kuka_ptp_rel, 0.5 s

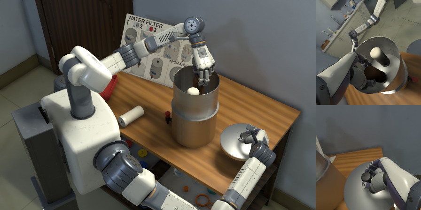R joints 39 37 -27 87 81 -58 26, 637 -165 134, -9 76 -64, 99 12 0, 27, tips 16 25 124, 24 68 125, 6 66 125, -10 43 56, -22 41 51. L joints 80 24 -49 71 100 -100 -51, 582 91 282, 0 0 -100, 19 98 0, 43, tips 15 -16 125, 24 -74 126, 6 -75 126, -10 -40 66, -22 -39 59. Torso joints 622. Camera -209 -939 1370, 36 63 -69, 86 -51 -2

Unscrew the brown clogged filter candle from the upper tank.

R: GRIP(11.8)
L: PTP_REL {A1 -2.88, A2 7.19, A3 -0.49, A4 17.13, A5 -12.85, A6 12.53, A7 35.25}
L: GRIP(27.9)
L: SET_thumb({thumb_x 1.6, thumb_y -5.2, thumb_z -2.4})
L: SET_index({index_x -0.7, index_y -0.3, index_z -1.4})
L: SET_middle({middle_x -0.3, middle_y -1.1, middle_z -1.7})
L: SET_ring({ring_x 0.0, ring_y 0.0, ring_z -3.6})
L: SET_little({little_x 1.0, little_y 0.0, little_z -3.3})
